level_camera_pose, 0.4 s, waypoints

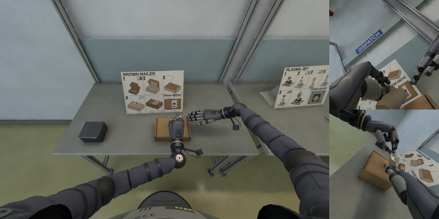R 236 646 415, -25 97 4, -95 -25 17, 30, tips 55 104 74, 27 144 96, 4 154 102, -17 145 98, -39 121 88. L 77 563 395, 2 50 87, 0 87 -50, 0, tips 16 -39 124, 24 -53 126, 6 -52 127, -10 -42 57, -21 -41 52. Base. Head 0 50. Camera 1542, 0 77 64, 100 0 0
R559662354475597504405475517030t500500500i500500500m500500500r500500500l500500500 L519641349502550587500587450000t500500500i500500500m500500500r500500500l500500500 B500500500 E500500

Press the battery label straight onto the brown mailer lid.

R559662354475597504405475517029i500499501r500499500l500503496 L520648345502550587500587450000i501499501r500500499
